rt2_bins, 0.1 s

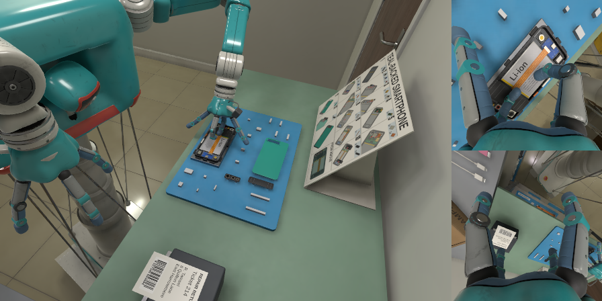R 355 -150 223, 0 0 -100, 0 100 0, 126, tips 0 -73 123, 72 0 123, 0 72 123, -72 0 123. L 337 277 40, 11 -37 -92, 25 -89 38, 33, tips 0 23 111, 95 0 110, 0 -23 113, -95 0 110. Camera 692 -221 592, -38 60 -70, 81 59 6

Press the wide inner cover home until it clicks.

0 128 128 128 128 128 128 0 128 128 128 128 128 128 128 128 128 128 128 128 136 126 135 133 131 127 215 128 125 126 126 128 130 128 134 124 130 128 130
